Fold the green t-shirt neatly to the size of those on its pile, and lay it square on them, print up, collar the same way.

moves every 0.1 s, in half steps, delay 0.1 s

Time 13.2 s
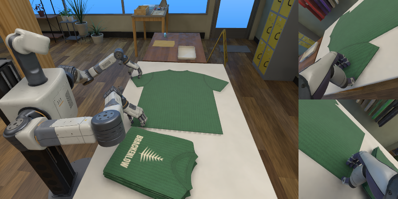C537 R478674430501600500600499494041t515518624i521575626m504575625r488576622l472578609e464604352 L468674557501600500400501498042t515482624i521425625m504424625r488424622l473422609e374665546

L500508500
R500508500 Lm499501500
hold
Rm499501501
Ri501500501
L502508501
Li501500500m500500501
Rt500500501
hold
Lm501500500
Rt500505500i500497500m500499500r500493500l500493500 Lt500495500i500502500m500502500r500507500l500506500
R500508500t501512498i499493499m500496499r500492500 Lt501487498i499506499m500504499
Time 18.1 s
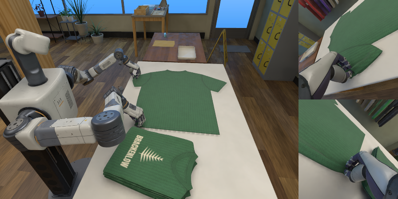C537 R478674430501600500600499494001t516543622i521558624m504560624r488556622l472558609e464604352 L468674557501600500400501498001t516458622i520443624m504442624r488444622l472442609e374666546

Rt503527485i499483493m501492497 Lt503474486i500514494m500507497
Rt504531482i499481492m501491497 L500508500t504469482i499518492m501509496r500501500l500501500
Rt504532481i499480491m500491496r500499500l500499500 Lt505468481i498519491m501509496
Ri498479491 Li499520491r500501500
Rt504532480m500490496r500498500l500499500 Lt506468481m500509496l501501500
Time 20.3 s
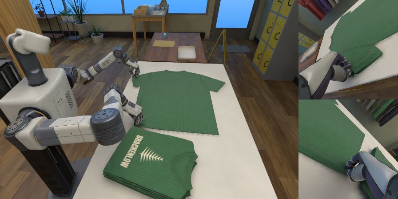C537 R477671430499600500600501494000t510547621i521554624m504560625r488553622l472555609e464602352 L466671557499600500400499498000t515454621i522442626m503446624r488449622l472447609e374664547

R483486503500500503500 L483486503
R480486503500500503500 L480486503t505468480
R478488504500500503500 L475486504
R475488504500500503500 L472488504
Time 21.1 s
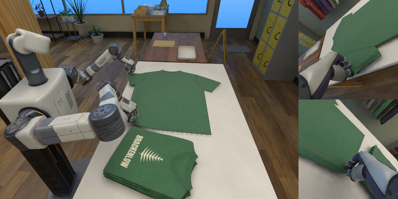C537 R468665432495600500600505493000t510547621i521554624m504560625r488553622l472555609e463599354 L458666559499600500400499498000t516453622i522442626m503446624r488449622l472447609e370665546

R469494505 L468492504
R469494505500500503500 L469494505
R469496505500500503500 L469496505
R470496503499500504500 L469496505
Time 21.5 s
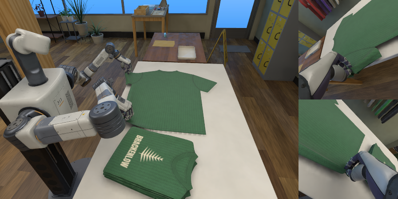C537 R462664433492600500599508493000t510547621i521554624m504560625r488553622l472555609e463598356 L452664559499600500400499498000t516453622i522442626m503446624r488449622l472447609e368667544

R472496504499500504500 L472496504
R472496504500500503500 L472496504
R472498504500500503500 L472496504e482502494
R472498504500500503500 L472496504e475496497
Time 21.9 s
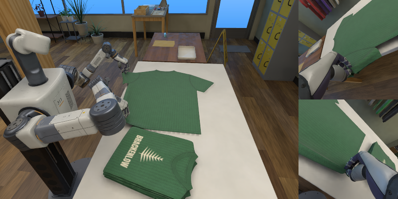C537 R456663434490599500599510493000t510547621i521554624m504560625r488553622l472555609e463598358 L446663560499600500400499498000t516453622i522442626m503446624r488449622l472447609e366669543

R474498506499500504500 L472496504e474494498
R475498504 L474498506e474494498
R476498502500500503500 L476498505e478498496
R478498504500500503500 L478498504
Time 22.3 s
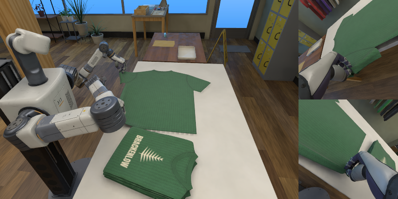C537 R451663434488599500599512493000t510547621i521554624m504560625r488553622l472555609e463597361 L441662561499600500400499498000t516453622i522442626m503446624r488449622l472447609e361668542

R478498504500500503500 L478498504
R480500503500500503500 L480500503e481498496
R483500503500500503500 L483500503e476492500
R485500504 L483500503e476490500
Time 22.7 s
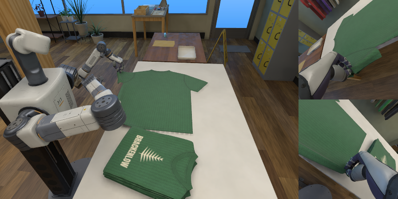C537 R446662435486599500599514493000t510547621i521554624m504560625r488553622l472555609e463597363 L436662562499600500400499498000t516453622i522442626m503446624r488449622l472447609e358668541

R489500502 Le484494498
L494500501
R500500500
hold
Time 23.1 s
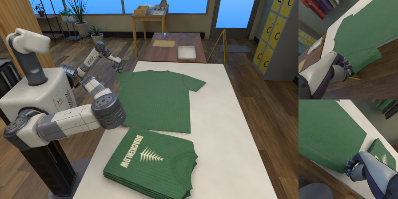C537 R444662435485599500599515493000t510547621i521554624m504560625r488553622l472555609e463597364 L434662562499600500400499498000t516453622i522442626m503446624r488449622l472447609e354667541

hold
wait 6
R490500500 L489500502
R482498501 L478498504
R476498502502498501500 L474498506501500498500e483504493
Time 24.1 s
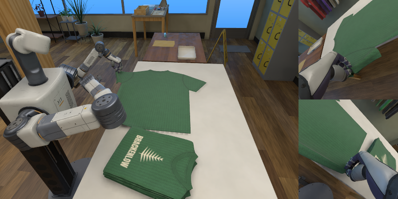C537 R443662436485599500599515493000t510547621i521554624m504560625r488553622l472555609e463597365 L432662562499600500400499498000t516453622i522442626m503446624r488449622l472447609e354667540

R478498504 L476496505e479498495
R480498503500500503500 L483496503e477492498
R483498503 L486496502e480488498
R486498502500500503500 L489496502e486492499
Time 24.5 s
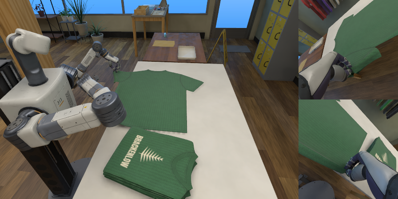C537 R438662436484599501599516494000t510547621i521554624m504560625r488553622l472555609e463597367 L428661563500600500400500498000t516453622i522442626m503446624r488449622l472447609e350667539

R489498502 L492494501
R494498501500500503500 L497492500
R497500500500500503500 L500492500
R500500500500500503500 L503488500
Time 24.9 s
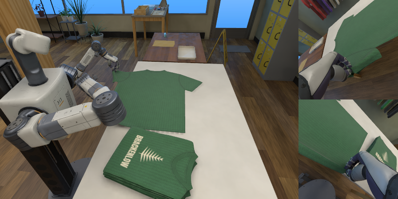C537 R437661437483599501598517494000t510547621i521554624m504560625r488553622l472555609e463597368 L427660563500600500400500498000t516453622i522442626m503446624r488449622l472447609e349666539

R503500500499500504500 L507484500499500502500
R504498498501500506500 L516480499
R506498499501500506500 L522478496499500504500
R506498499501500506500 L526474494500500507500
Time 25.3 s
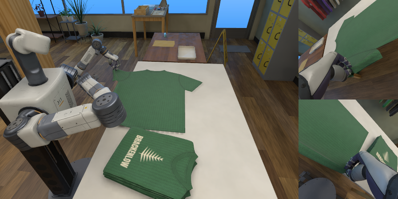C537 R437661436480598502598520494000t510547621i521554624m504560625r488553622l472555609e463598367 L429657563499600500400499498000t516453622i522442626m503446624r488449622l472447609e350664542

R507500500501500506500 L531470495500500507500
R508500499501500506500 L534470495500500507500
R508500499500500507500 L536472494500500507500
R508498499500500507500 L536474494500500507500
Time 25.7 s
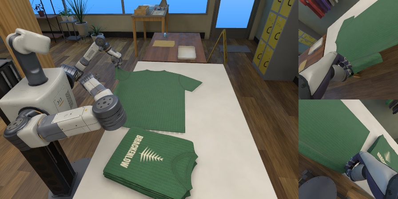C537 R438661436476597502597524494000t510547621i521554624m504560625r488553622l472555609e464599364 L435651562494600500400494498000t516453622i522442626m503446624r488449622l472447609e355657547

R508500499500500507500 L538476495500500507500
R511500498501500506500 L538480495500500507500
R511500498501500508500 L542480493501500508500
R511502498501500508500 L545482493501500508500
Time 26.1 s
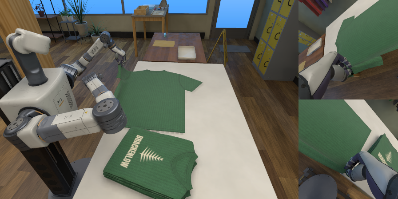C537 R440661436472596502596528494000t510547621i521554624m504560625r488553622l472555609e464600362 L441647561489599499401489498000t516453622i522442626m503446624r488449622l472447609e361648553

R511502498501500508500 L547482492501500508500
R514502498500500507500 L550484492500500510500
R515502496501500508500 L553484492500500510500
R515504496501500508500 L556486491500500510500
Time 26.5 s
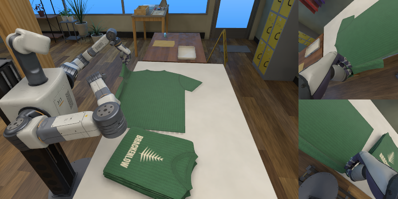C537 R442661436467594502594533494000t510547621i521554624m504560625r488553622l472555609e464602359 L450643560482598500402482498000t516453622i522442626m503446624r488449622l472447609e368638557

R515504496501500508500 L556490491500498510500
R516504499500500510500 L555494493499498512500
R516504499500500510500 L552496493499500512500
R514504498501500508500 L552500493500500510500
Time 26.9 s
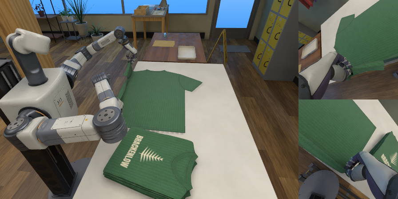C537 R445662435461592503592539494000t510547621i521554624m504560625r488553622l472555609e465604356 L461641558475597499403475497000t516453622i522442626m503446624r488449622l472447609e376624560

R514504498501500508500 L551506490500500510500
R514504498500500510500 L550512492501500513500
R514506498500500510500 L552518493501500513500
R514506498500500510500 L552522493501500513500m502510495
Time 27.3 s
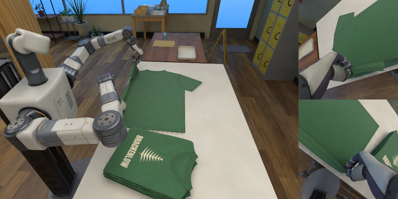C537 R447663435454589503589546494000t510547621i521554624m504560625r488553622l472555609e465607353 L472642557466594499406466498000t516453621i522442626m503446624r488449622l472447609e386611559

R514506498501500508500 L550526492499500512500
R514506498501500508500 L547528492499500512500
R514508498500500510500 L546528494499500512500
R514508498500500510500 L545528493500500510500
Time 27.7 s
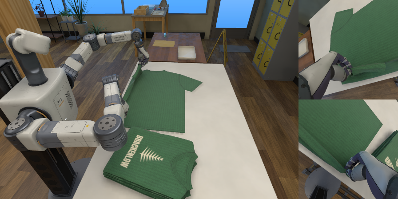C537 R450664434449586504586551495000t510547621i521554624m504560625r488553622l472555609e465609351 L481648555457590499410457498000t516453622i523442626m504446624r488449622l472447609e397602556

R513506499501500508500 L542528493500500510500
R511506498501500508500 L539530494500500510500
R510506497501500508500 L538530495500500510500
R510508497501500508500 L536532494501500508500
